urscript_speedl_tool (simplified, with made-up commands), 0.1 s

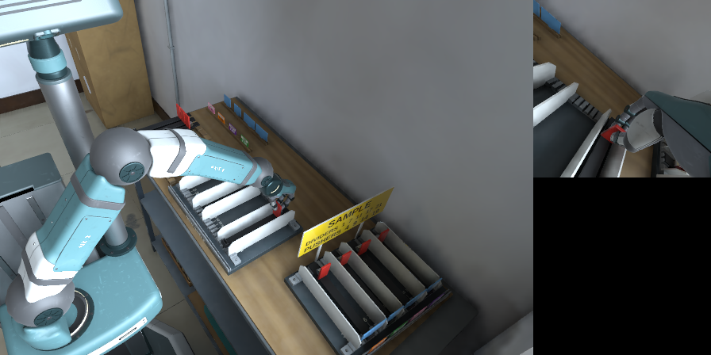R 96 842 703, -7 100 -1, 83 6 55, 1, tips 15 38 124, 24 53 125, 6 54 124. Base. Camera 948, 5 72 70, 100 -7 0

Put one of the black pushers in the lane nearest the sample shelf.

speedl(in_tool([0.001, 0.004, 0.036, 0.00, 0.00, 0.00]), a=5)
rq_move(255)
set_thumb([0.000, 0.000, 0.000])
set_index([0.000, 0.000, 0.000])
set_middle([0.000, 0.000, 0.000])
set_base([0.000, 0.000, 0.00])
